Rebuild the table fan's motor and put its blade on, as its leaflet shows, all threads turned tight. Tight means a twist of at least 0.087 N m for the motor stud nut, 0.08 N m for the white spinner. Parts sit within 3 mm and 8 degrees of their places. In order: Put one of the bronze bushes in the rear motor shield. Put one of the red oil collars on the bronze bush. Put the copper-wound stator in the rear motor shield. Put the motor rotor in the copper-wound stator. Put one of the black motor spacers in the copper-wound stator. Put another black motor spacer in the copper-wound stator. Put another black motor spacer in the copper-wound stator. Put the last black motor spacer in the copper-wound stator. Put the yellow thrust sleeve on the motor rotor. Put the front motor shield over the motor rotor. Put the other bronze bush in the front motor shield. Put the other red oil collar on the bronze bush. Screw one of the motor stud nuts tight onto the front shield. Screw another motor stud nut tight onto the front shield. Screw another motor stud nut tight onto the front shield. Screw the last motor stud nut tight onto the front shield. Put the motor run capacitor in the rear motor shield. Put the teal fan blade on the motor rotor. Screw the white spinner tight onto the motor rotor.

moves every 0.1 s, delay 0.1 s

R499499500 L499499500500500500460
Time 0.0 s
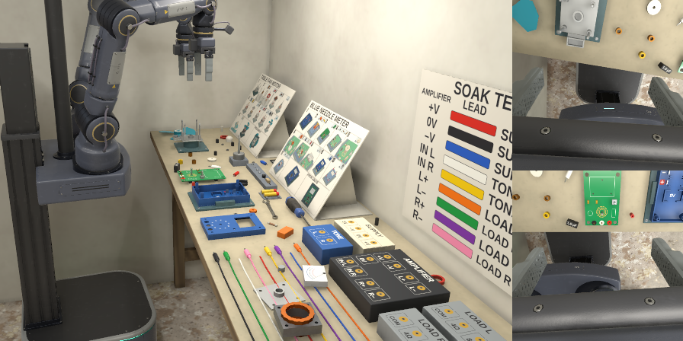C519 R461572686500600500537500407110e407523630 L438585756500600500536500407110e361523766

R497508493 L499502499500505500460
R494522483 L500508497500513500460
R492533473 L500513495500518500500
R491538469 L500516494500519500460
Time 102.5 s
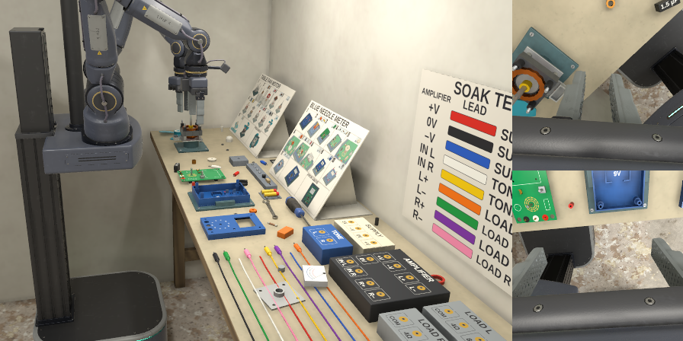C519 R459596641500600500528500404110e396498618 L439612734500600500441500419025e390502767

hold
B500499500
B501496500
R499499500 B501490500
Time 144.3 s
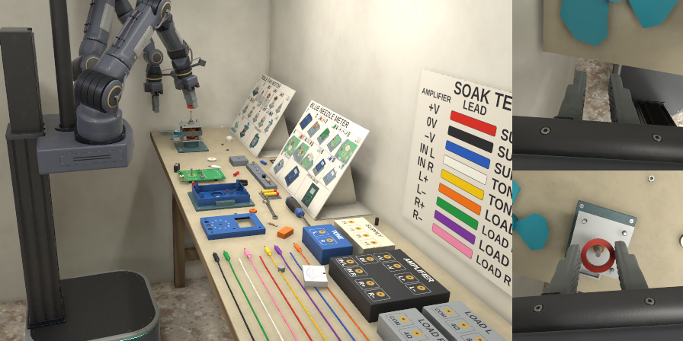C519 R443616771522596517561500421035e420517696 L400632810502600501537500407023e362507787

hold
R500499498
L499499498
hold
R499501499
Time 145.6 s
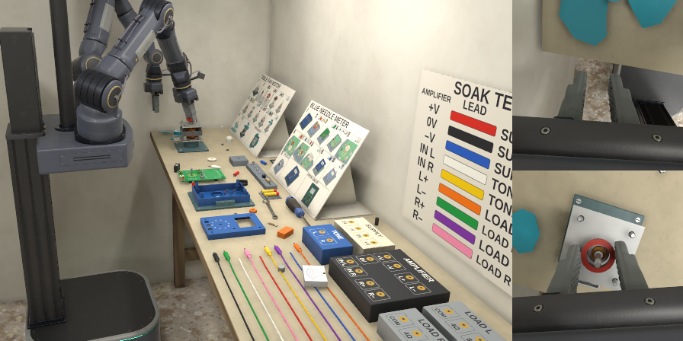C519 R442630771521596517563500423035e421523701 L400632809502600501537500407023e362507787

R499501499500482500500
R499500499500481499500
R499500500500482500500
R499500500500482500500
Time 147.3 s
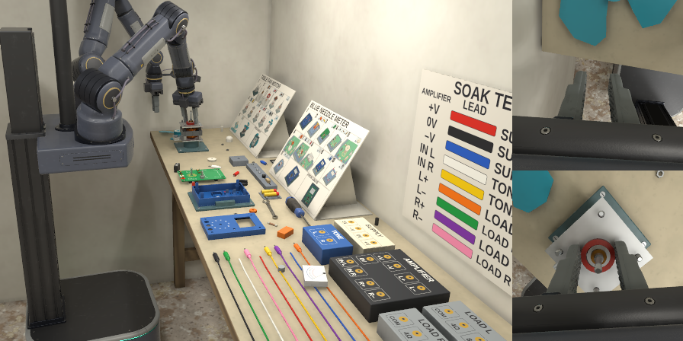C519 R441633771509596526594500466035e434527695 L400632809502600501537500407023e362507787

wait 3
R499499499
hold
hold
R499481499
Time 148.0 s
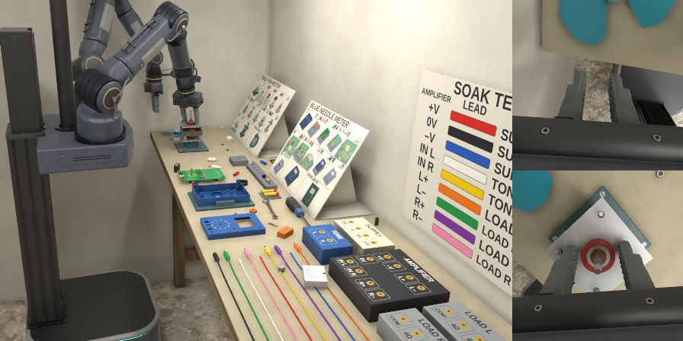C519 R441633771509596525594500466043e434527695 L400632809502600501537500407023e362507787

R500462498
R500451495
R502451488500500500479
R507468472499500501500
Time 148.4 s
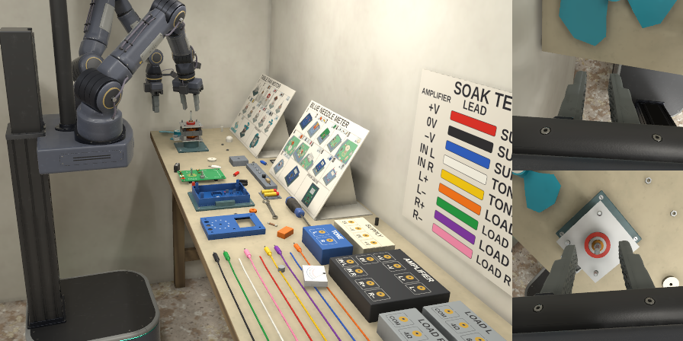C519 R442617770510596526594500466043e432521689 L400632809502600501537500407023e362507787

R512487456498500501500e507487464
R513501448498500501500e509490462 L500499499
R513509447498500501500
R513511448497500501500
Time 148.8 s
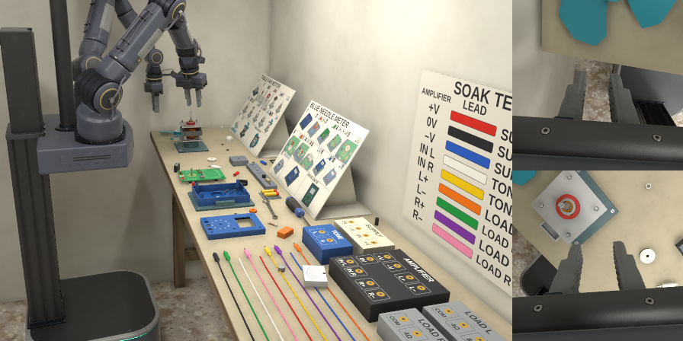C519 R447612752508597524594500466025e434514673 L400631809502600501537500407023e362507787

R514512447497500501500
R514511447497501501500
R514511446
R513511447498500501500
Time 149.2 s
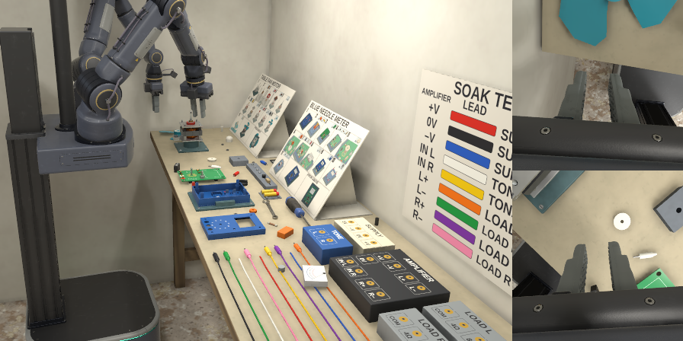C519 R454617729507598520594500465022e436511659 L400632809502600501537500407023e362507787

R513512447497500501500
R514512448497500501500
R514511447497500501500
R514511446
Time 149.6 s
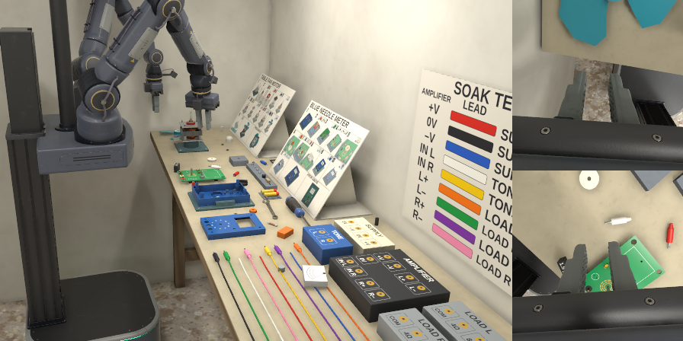C519 R461623707506598516594500465022e436511646 L400631809502600501537500407023e362507787

R513511446498500501500
R513511447497500501500
R514511447497500500500
R513511449497500500500
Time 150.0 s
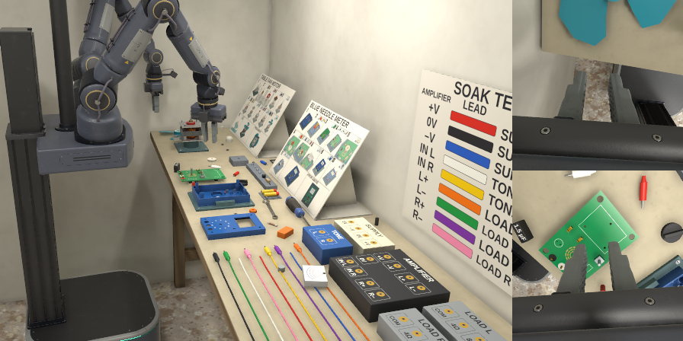C519 R468628684505599513594500465022e435511633 L400631809502600501537500407023e362507787

R513512447497500501500
R514511447498500501500e500509475
R514511446498501501500e499510475
R514511447497501501500
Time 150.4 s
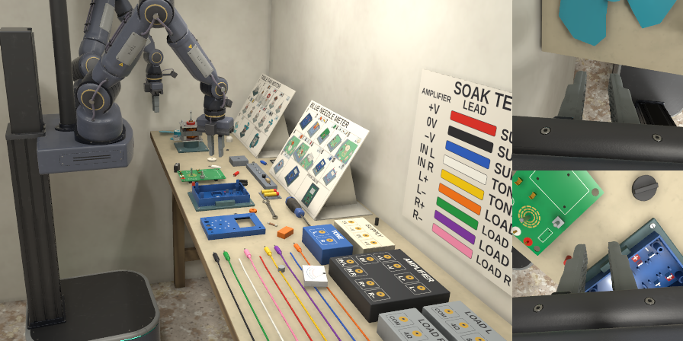C519 R475633661503599510594500465022e434514623 L400631809502600501537500407023e362507787

R513511449
R514511447497500500500
R514511447497500501500
R514511448497500501500
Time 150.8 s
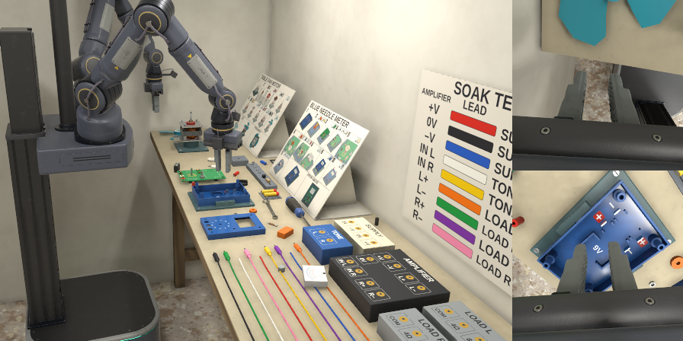C519 R481638638502600506594500465022e434518614 L400631809502600501537500407023e362507787

R513511447
R513510450498500500500
R512510452497500501500
R510507462497500501500
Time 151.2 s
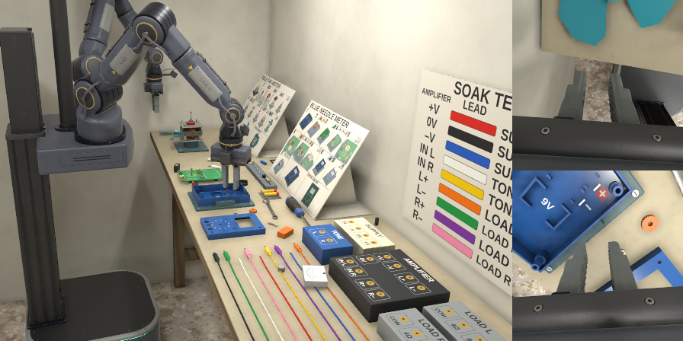C519 R488643616501600503594500465022e436525606 L400631809502600501537500407023e362507787

R506504472
R503502485498500500500
hold
hold
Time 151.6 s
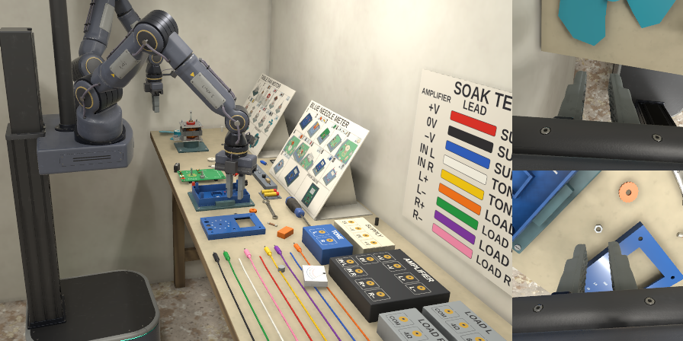C519 R491645606500600500594500465022e437529603 L400631809502600501537500407023e362507787

R499500501
hold
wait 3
R498499501
R498499502
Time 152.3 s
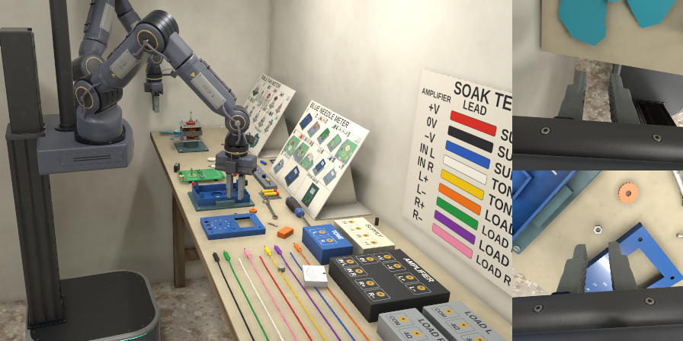C519 R491645606500600500594500465022e437529603 L400631809502600501537500407023e362507787

hold
hold
hold
R500503500500493500500
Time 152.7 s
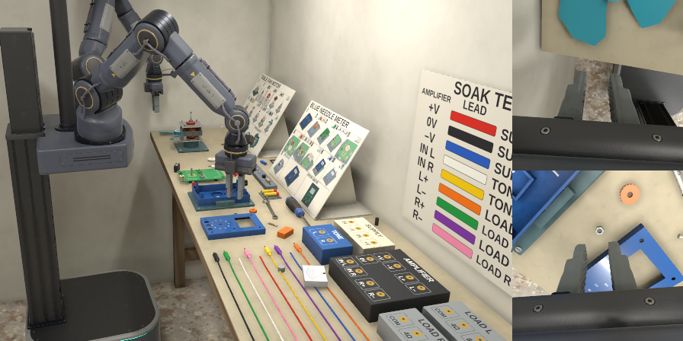C519 R491645606500600500594500465022e437529603 L400631809502600501537500407023e362507787

R500507500500485500500
R500510500500482500500
R500512501500482500500
R500512500500482499500
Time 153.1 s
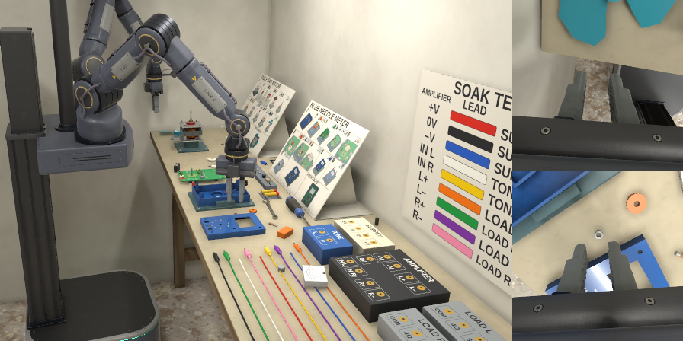C519 R491649606500600500599500485022e438532602 L400631809502600501537500407023e362507787

R500511500500483499500
R500510501500483500500
R499510501500484500500
R499513500500490500500
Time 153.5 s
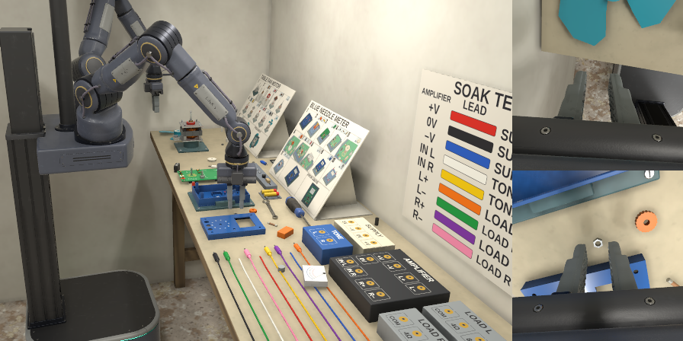C519 R492654607500600500599500512022e440536600 L400631809502600501537500407023e362507787

R499515500
R500510500
hold
hold
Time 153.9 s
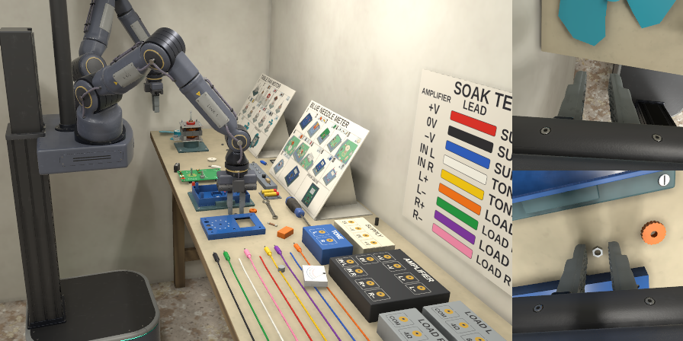C519 R492659607500600500598500518022e442540599 L400631809502600501537500407023e362507787

R499499500500500500478
R499499500
hold
hold
hold
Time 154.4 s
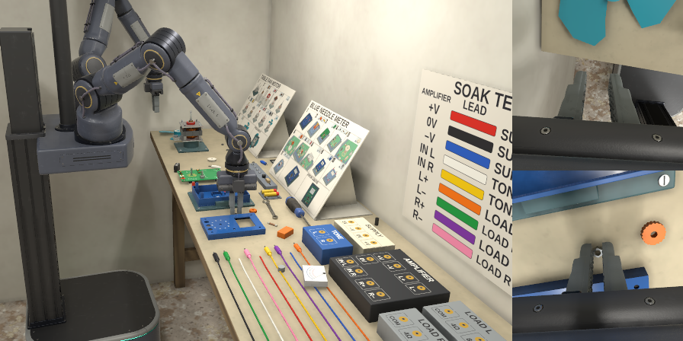C519 R492659607500600500598500518009e442540599 L400631809502600501537500407023e362507787

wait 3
R499482500e491490498
R499464501
R497455508
R494456519
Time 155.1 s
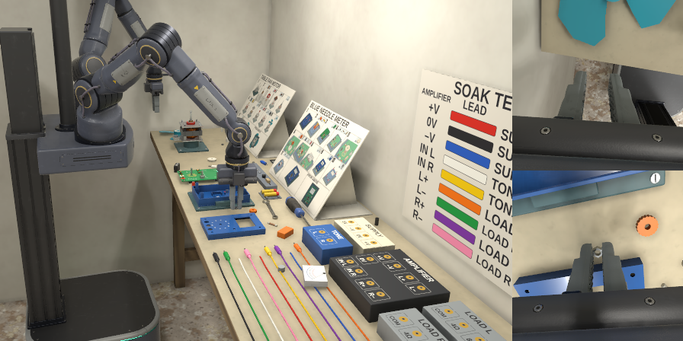C519 R492652607500600500598500518009e438536599 L400631809502600501537500407023e362507787

R491466533
R489478544
R488487549500500500500
R487490551
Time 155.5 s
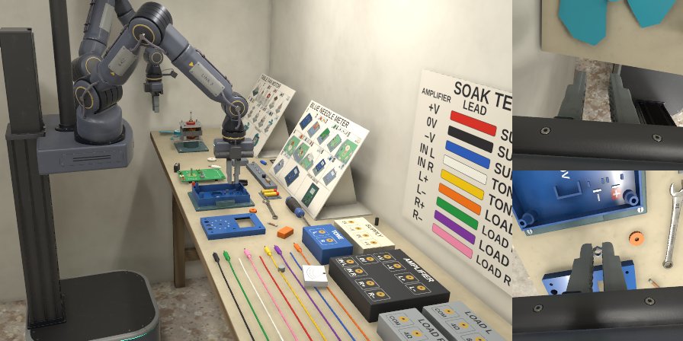C519 R488637620500600500598500518009e434524605 L400631809502600501537500407023e362507787

R487492551
R487491551
R487491550
R487491552
